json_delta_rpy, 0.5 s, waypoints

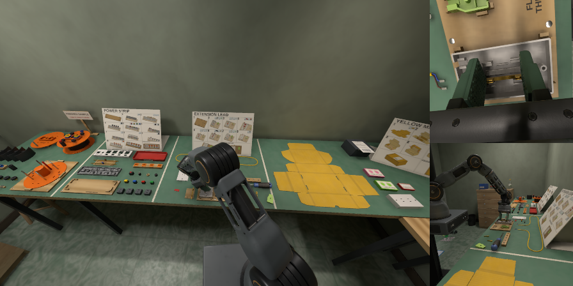R 476 178 45, -6 -50 -86, -99 11 0, 43. Base. Camera 25 162 745, 75 -4 -66, -6 -100 0

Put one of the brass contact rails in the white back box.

{"arm": {"position": {"x": -0.1, "y": -0.1, "z": -8.4}, "rotation": {"roll": 0.1, "pitch": -0.1, "yaw": 0.0}, "grip": 0.62}, "base": {"forward": 0.1, "left": 0.0, "turn_left": 0.0}}
